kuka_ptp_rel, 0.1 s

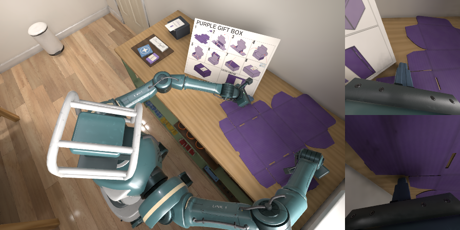R joints -54 136 23 71 -77 45 -151, 609 -503 857, 40 -31 -86, 22 95 -24, 0. L joints 94 -5 -107 47 -103 38 37, 695 -112 859, 66 -36 -66, -48 -88 -1, 0. Torso joints 251. Base. Camera 123 -280 1698, 21 41 -89, 76 -64 -11

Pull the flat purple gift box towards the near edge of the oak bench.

R: PTP_REL {A1 -0.17, A2 0.07, A3 0.07, A4 -0.17, A5 0.08, A6 -0.02, A7 -0.06}
R: GRIP(0.5)
L: PTP_REL {A1 -0.03, A2 -0.05, A3 0.02, A4 -0.10, A5 0.04, A6 0.01, A7 -0.08}
